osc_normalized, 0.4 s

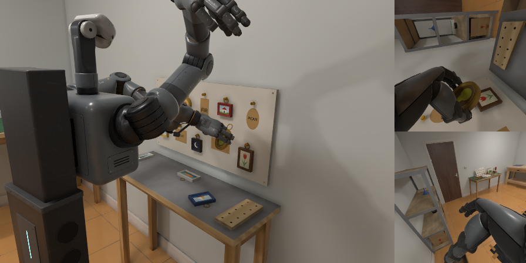R 88 -461 662, 45 -54 -71, -78 -63 -1, 96, tips 17 -10 123, 29 104 124, 6 104 124, -13 40 66. L 504 -229 285, 83 -16 -53, 21 98 2, 58, tips 17 -9 124, 27 -84 125, 6 -83 125, -13 -42 57. Base. Camera -431 -726 596, 80 54 -26, 56 -83 2

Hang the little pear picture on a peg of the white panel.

[0.000, 0.000, 0.000, 0.000, 0.000, 0.000, -1.00, 0.000, 0.000, 0.000, 0.000, 0.000, 0.000, 0.000, 0.000, 0.000, 0.000, 0.000, 0.000, 0.186, -0.342, 0.308, -0.109, -0.423, 0.010, 0.10, 0.000, 0.000, 0.000, 0.000, 0.000, 0.000, 0.000, 0.000, 0.000, 0.000, 0.000, 0.000, 0.000, 0.000, 0.000]
